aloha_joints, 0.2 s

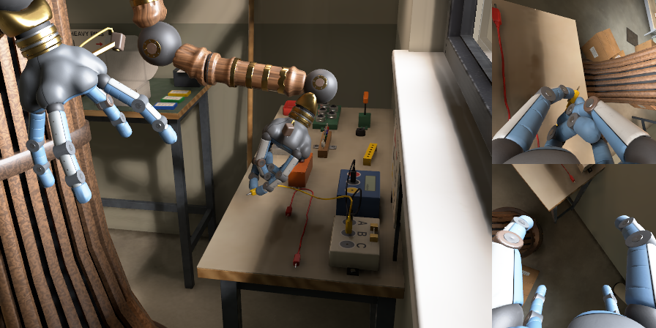R joints -15 -10 21 137 18 -111 65, 479 -226 1179, 27 21 -94, 49 -87 -5, 195, tips 0 -110 179, 109 0 179, 0 109 179, -109 0 179. L joints 23 5 -4 78 30 -110 48, 462 240 922, -27 -59 -76, -34 -68 65, 0, tips 0 -25 138, 14 2 179, 0 24 97, -13 2 179. Torso joints 698. Camera 1108 -756 1507, -52 75 -40, 83 55 -4
[0.402, 0.086, -0.061, 1.355, 0.524, -1.927, 0.833, 0.00, 0.000, -0.025, 0.138, 0.014, 0.002, 0.179, 0.000, 0.024, 0.097, -0.013, 0.002, 0.179, -0.270, -0.178, 0.370, 2.387, 0.322, -1.932, 1.140, 1.00, 0.000, -0.110, 0.179, 0.109, 0.000, 0.179, 0.000, 0.109, 0.179, -0.109, 0.000, 0.179, 0.698]

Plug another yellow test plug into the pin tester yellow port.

[0.379, 0.019, -0.084, 1.594, 0.441, -1.955, 0.863, 0.00, 0.000, -0.034, 0.122, 0.001, 0.001, 0.172, 0.000, 0.024, 0.107, 0.000, 0.002, 0.172, -0.270, -0.178, 0.370, 2.386, 0.322, -1.932, 1.140, 1.00, 0.000, -0.110, 0.179, 0.109, 0.000, 0.179, 0.000, 0.109, 0.179, -0.109, 0.000, 0.179, 0.698]
